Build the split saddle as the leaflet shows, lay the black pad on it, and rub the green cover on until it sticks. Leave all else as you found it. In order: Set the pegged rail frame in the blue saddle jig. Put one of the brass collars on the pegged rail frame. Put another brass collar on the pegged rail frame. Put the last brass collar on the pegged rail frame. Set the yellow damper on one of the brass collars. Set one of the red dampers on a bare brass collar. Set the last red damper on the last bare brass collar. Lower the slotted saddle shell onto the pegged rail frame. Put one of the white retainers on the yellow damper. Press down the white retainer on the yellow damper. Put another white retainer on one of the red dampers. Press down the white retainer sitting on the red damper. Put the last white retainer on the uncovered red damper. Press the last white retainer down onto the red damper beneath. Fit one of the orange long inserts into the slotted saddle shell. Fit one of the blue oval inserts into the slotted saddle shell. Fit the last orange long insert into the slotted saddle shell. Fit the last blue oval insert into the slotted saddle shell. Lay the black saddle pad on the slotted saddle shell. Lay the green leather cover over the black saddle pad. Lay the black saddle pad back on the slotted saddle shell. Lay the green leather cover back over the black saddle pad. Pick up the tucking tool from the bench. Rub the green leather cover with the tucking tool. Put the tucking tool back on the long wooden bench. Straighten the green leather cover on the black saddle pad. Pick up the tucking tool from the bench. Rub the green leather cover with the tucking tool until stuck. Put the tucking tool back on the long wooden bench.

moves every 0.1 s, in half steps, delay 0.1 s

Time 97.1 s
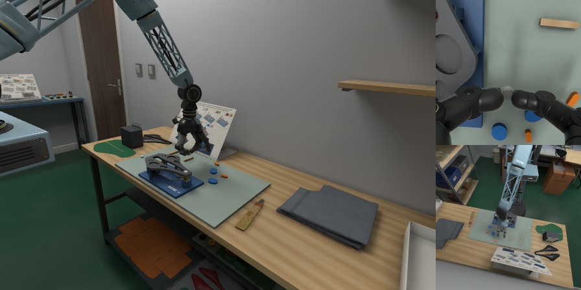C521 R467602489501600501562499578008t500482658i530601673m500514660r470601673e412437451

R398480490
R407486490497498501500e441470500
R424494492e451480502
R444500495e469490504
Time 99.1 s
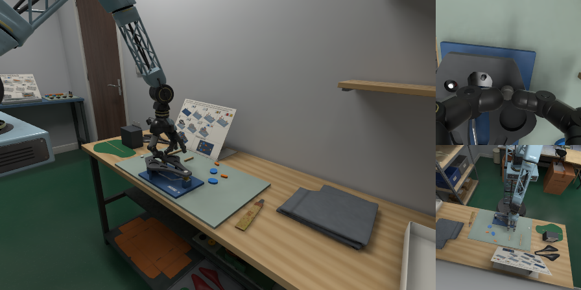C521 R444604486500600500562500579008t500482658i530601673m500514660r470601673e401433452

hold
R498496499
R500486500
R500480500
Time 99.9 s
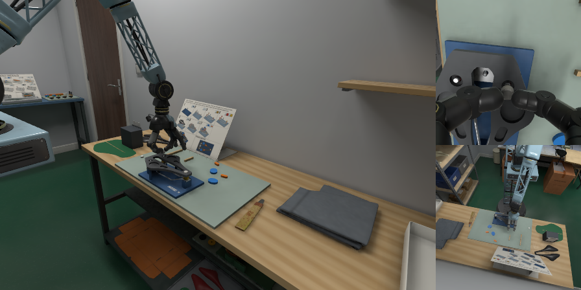C521 R444601486500600500562500579008t500482658i530601673m500514660r470601673e399431451

R500506500
R500510500
R500510500
R500508500
R501508498
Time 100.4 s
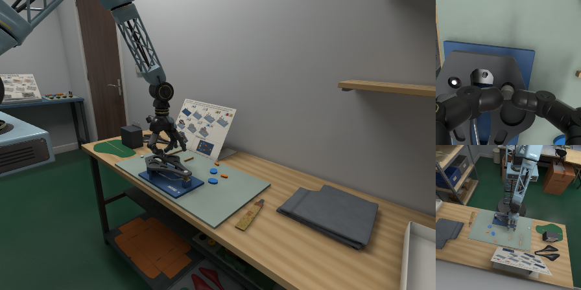C521 R444602486500600500562500579008t500482658i530601673m500514660r470601673e400432452

R503508499
R502510501
R500510500
hold
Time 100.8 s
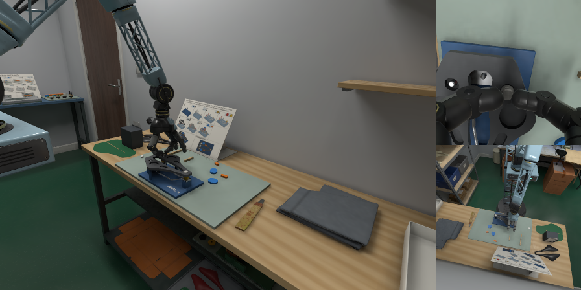C521 R444604486500600500562500579008t500482658i530601673m500514660r470601673e401433452

hold
hold
Rt500502499m500497499
Rt500500499m500499500
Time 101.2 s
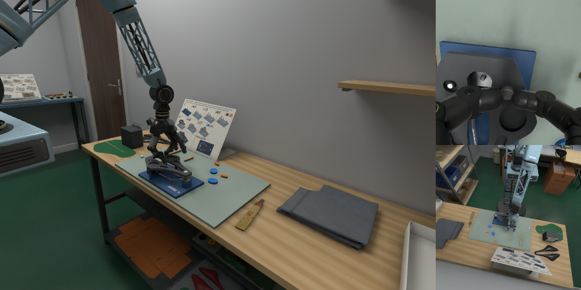C521 R444605486500600500562500579008t500482658i530601673m500514660r470601673e401433453

Rt500499500m500501500
hold
Rt500498500m500502500
Rt500497500i500511493m500504500r500512493
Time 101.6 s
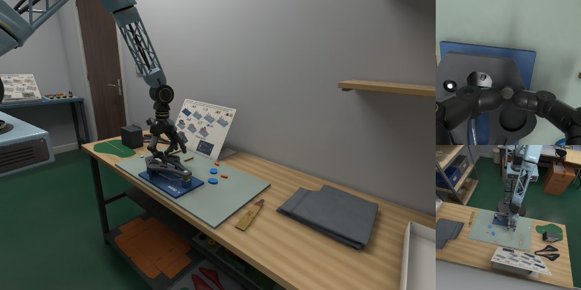C521 R444605486500600500562500579010t500481658i530601673m500515660r470601673e401433452

Rt500498500i500516490r500516490
Ri500518488r500516489
Ri500512491r500512490
Ri500508493r500509493
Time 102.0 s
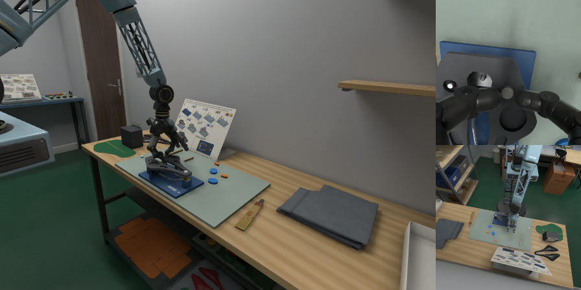C521 R444605486500600500562500579015t500480658i530619661m500518660r470618662e401433452

Ri500505496r500506495
hold
hold
Rr500504497
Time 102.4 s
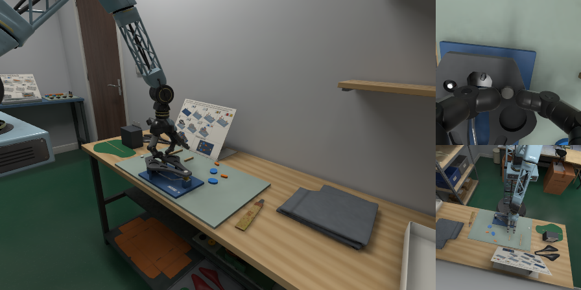C521 R444605486500600500562500579015t500479658i530624657m500518660r470621660e401433452

hold
Rr500503497
R500496500
R498490499i500500499
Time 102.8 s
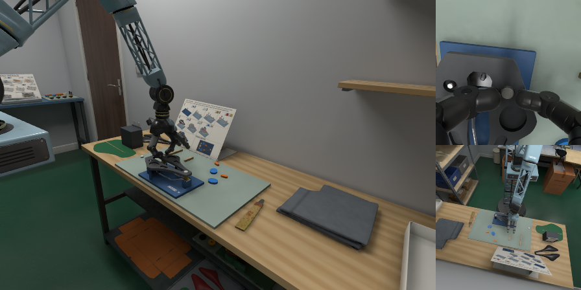C521 R444604486500600500562500579015t500479658i530624657m500518660r470625657e401433452

R493488493
R486492481i500501499
R485504479
R493516489
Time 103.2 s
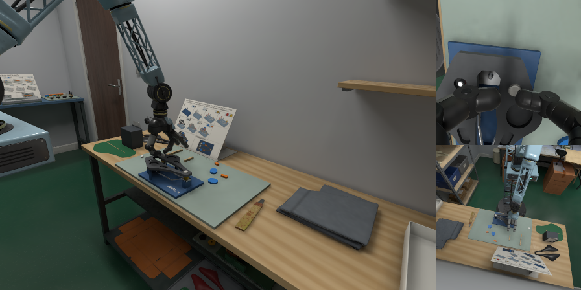C521 R441603483500600500562500579015t500479658i530625656m500518660r470625657e400431451

R499522497
R500522500
R497520498m500502503
Rm500503504
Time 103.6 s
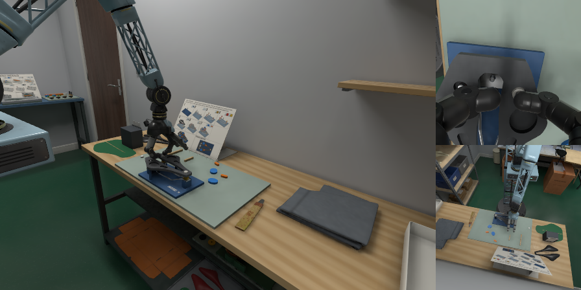C521 R442606484501600500562499579013t500479658i530625657m500516656r470625657e402433452

R496506495499500502500m500504506
R496492495m500505507
R502486504m500505507
R514488519
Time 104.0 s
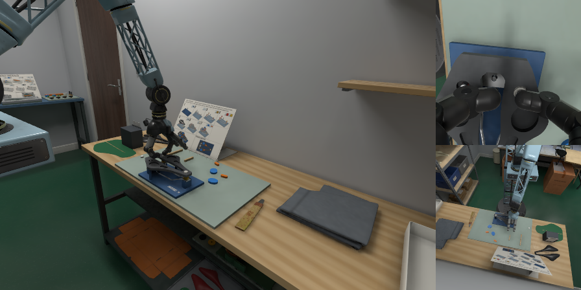C521 R442604483500600500562499579017t500479658i530625657m500520662r470625657e401431450

R515498521m500501501
R509510513m500498498
R502514501m500498497
hold
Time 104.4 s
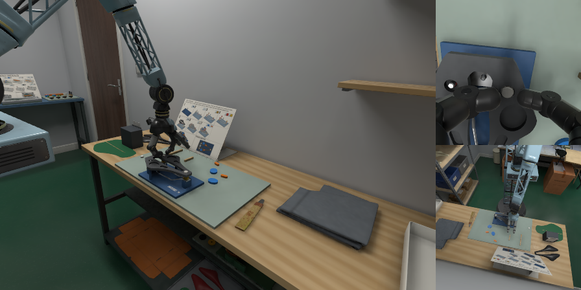C521 R444605486500600500562500579017t500479658i530625657m500519661r470625657e402434452

Rm500499499
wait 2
Rt500503500m500496500
Rt500505500m500495500
Rm500495500
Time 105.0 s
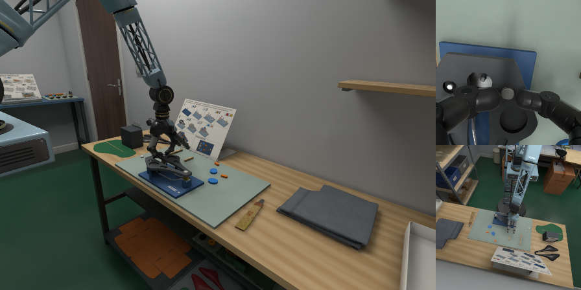C521 R444605486500600500562500579013t500480658i530625657m500517660r470625657e402434452

Rt500504500m500495500
Rt500499500m500499500
Rt500501498i500498502m500496497r500498502
Rt500503497i500493506m500493496r500493506
Rt500505497i500493506m500491495r500493506
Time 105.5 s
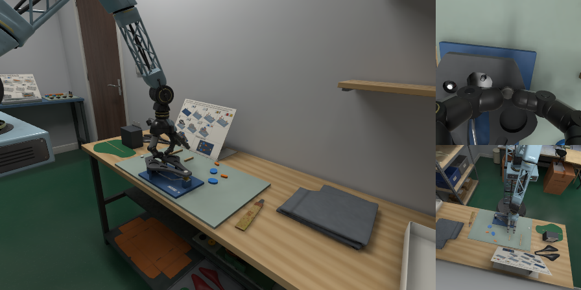C521 R444605486500600500562500579008t500482658i530624658m500514660r470624658e402434452

Ri500492506r500492506
Rt500506497i500492506r500492506
Ri500492506r500492506
Ri500492505r500492505
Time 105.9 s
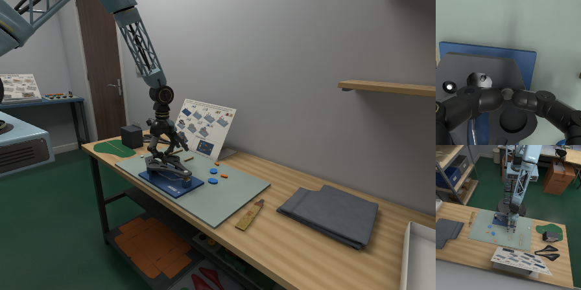C521 R444605486500600500562500579008t500482658i530614665m500514660r470614666e402434452

R500498500i500492505r500492505
R500496500i500492505m500490495r500492505
R500494500i500492505r500492505
R500492500i500492504r500492504
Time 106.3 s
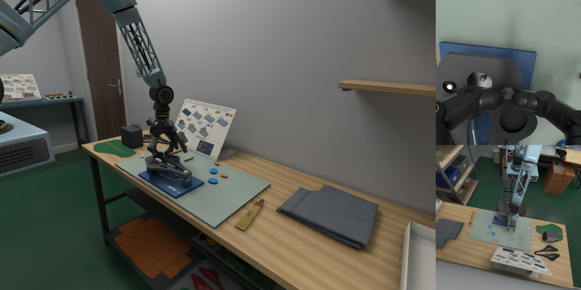C521 R444605486500600500562500579008t500482658i530604672m500514661r470604672e402433452

Re492496502
R500496500
Ri500496501m500491495r500497501
hold
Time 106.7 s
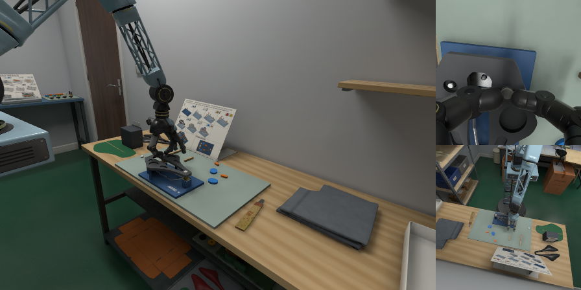C521 R444604486500600500562500579008t500482659i530596675m500513661r470597675e401433452

hold
R500500500t500503498i500501500m500495497
R500504500t500500499i500502499m500499500r500501500
Rt500499500m500501500
Ri500501500
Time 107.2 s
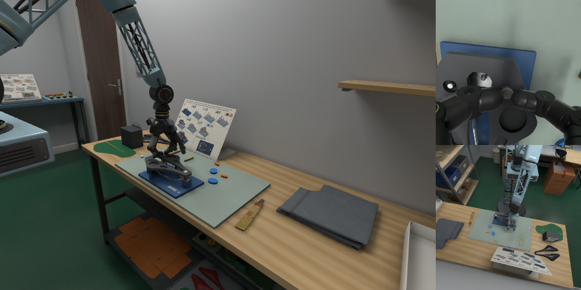C521 R444605486500600500562500579008t500482658i530595675m500513661r470596676e401433453

R500500500t500498500m500502500
Rt500497500i500511495m500505500r500511494
Rt500494500i500517490m500507500r500517490
R499498502t500493499i500516490m500508499r500516490
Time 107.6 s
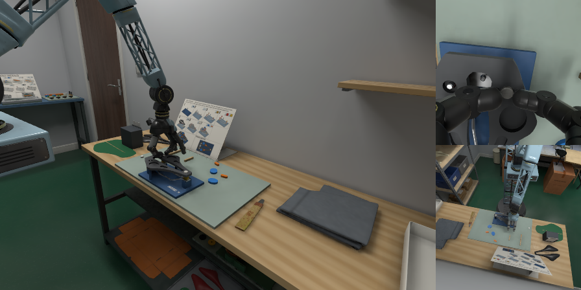C521 R444605486500600500562500579014t500480658i530602673m500517661r470602673e401433453

R493486507500498500500t500495499i500516489r500516489
R483478515500494500500i500512491r500512491
R462486533500482500500t500499500i500509493r500509493
R445500550500472500500r500505496
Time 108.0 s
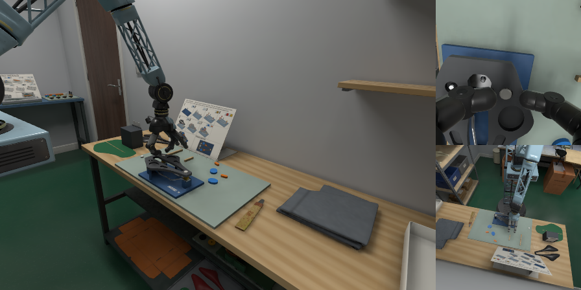C521 R441602489500600500559500581025t500474657i530621660m500523660r470621660e398432453

R435512561500466500500
R433518561500464500500
R433522561500464500500
R434524563500464500500
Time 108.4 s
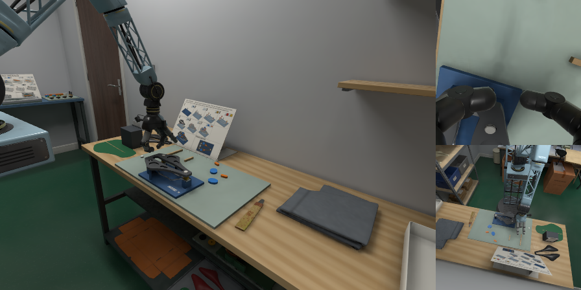C521 R427605502500600500536500593026t500474658i530624657m500523660r470625657e391435459

R434530560500464500500
R436534559502464501500
R440540557502464501500
R450546549502468501500
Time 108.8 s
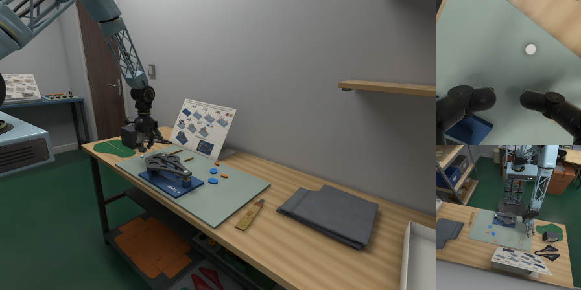C521 R413612515500600499510501600026t500474658i530624657m500523660r470625657e386443467

R464548531502478501500e487540532
R482542517503488499500e491534525
R494524506e500518512
hold
